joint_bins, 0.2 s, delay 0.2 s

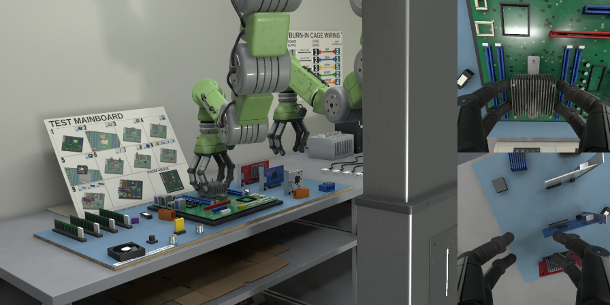R joints 19 -1 45 71 116 153 22, 491 -335 980, 0 0 -100, 26 97 0, 56, tips 19 -36 146, 18 36 147, -18 36 147, -18 -36 147. L joints -28 20 13 72 130 133 69, 514 -25 919, 1 2 -100, -2 100 1, 62, tips 18 39 146, 18 -40 144, -18 -40 145, -18 39 144. Torso joints 817. Base. Camera -613 968 1258, 72 -68 -16, -69 -72 -4

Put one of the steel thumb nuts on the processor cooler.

128 128 128 128 128 128 128 113 128 128 128 128 128 128 128 128 128 128 128 128 128 127 131 129 124 133 124 137 128 128 128 128 127 128 128 128 128 128 128 128 128 128 128 128
